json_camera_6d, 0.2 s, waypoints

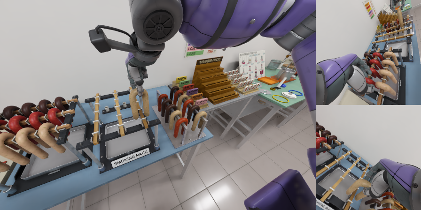R -63 -49 340, -1 75 67, -42 -61 68, 18, tips 15 30 124, 23 63 125, 6 62 125, -10 43 56. L -530 50 244, 0 77 64, -39 59 -70, 30, tips 15 -24 125, 24 -69 125, 6 -69 125, -10 -40 66. Base. Camera 1313, 0 -76 -64
{"right": {"position": [-0.063, -0.049, 0.340], "rotation": [-0.909, 0.274, -0.315, -0.417, -0.606, 0.677], "gripper": 0.018, "thumb": [0.015, 0.030, 0.124], "index": [0.023, 0.063, 0.125], "middle": [0.006, 0.062, 0.125], "ring": [-0.010, 0.043, 0.056]}, "left": {"position": [-0.530, 0.050, 0.244], "rotation": [0.919, 0.253, -0.303, -0.395, 0.592, -0.703], "gripper": 0.030, "thumb": [0.015, -0.024, 0.125], "index": [0.024, -0.069, 0.125], "middle": [0.006, -0.069, 0.125], "ring": [-0.010, -0.040, 0.066]}, "base": [0.000, 0.000, 0.000]}

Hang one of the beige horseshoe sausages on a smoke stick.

{"right": {"position": [-0.063, -0.035, 0.353], "rotation": [-0.907, 0.278, -0.318, -0.422, -0.616, 0.665], "gripper": 0.003, "thumb": [0.015, 0.040, 0.121], "index": [0.023, 0.060, 0.123], "middle": [0.006, 0.055, 0.123], "ring": [-0.010, 0.043, 0.056]}, "left": {"position": [-0.530, 0.050, 0.244], "rotation": [0.919, 0.253, -0.303, -0.395, 0.592, -0.703], "gripper": 0.030, "thumb": [0.015, -0.024, 0.125], "index": [0.024, -0.069, 0.125], "middle": [0.006, -0.069, 0.125], "ring": [-0.010, -0.040, 0.066]}, "base": [0.000, 0.000, 0.000]}
